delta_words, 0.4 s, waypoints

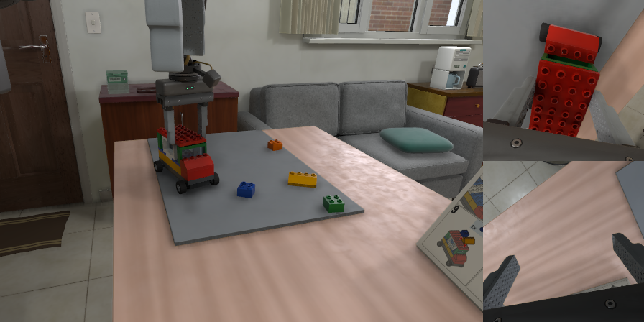R -48 22 301, 0 100 0, 2 0 100, 110. L -114 236 715, 0 100 0, -83 0 -56, 63. Base. Camera 1184, 1 38 92, 100 -2 0

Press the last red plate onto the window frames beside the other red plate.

R right 1 away 1 L down 14 away 3 tipaway 0 close 12 B500500500
